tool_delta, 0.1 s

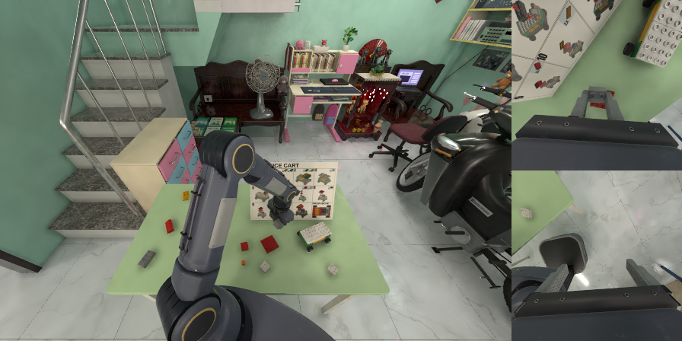R 503 489 -33, 0 100 1, 87 1 -50, 110. L 99 683 401, -1 100 0, 58 0 -82, 31. Base. Camera 1504, 0 68 74, 100 0 0

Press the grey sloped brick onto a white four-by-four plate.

R500500500 L542553500500500512489 B500500500
